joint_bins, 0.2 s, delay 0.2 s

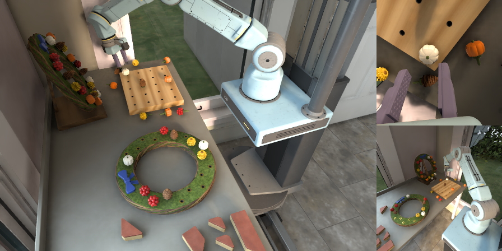R joints 34 56 1 66 -23 86 -15, 569 -325 90, -18 19 -97, 71 71 1, 40. Torso joints 510. Base. Camera 644 758 724, -25 -68 -69, -94 34 0

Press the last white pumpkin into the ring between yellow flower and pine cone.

128 129 128 130 129 125 129 140 128 128 128 128
